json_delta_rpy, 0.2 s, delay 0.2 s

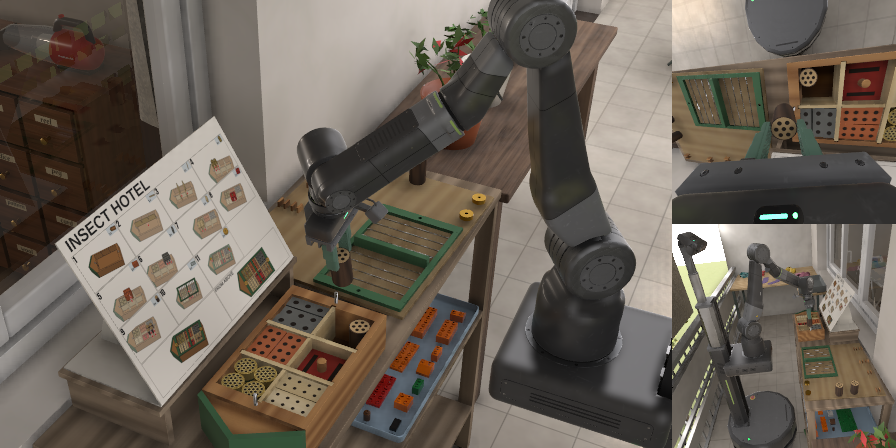R 451 130 1030, 0 -22 -97, 3 97 -22, 36. Base. Camera -94 1282 1995, 35 -74 -58, -90 -43 0

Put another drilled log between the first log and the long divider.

{"arm": {"position": {"x": -2.9, "y": 9.1, "z": -17.4}, "grip": 0.00}}
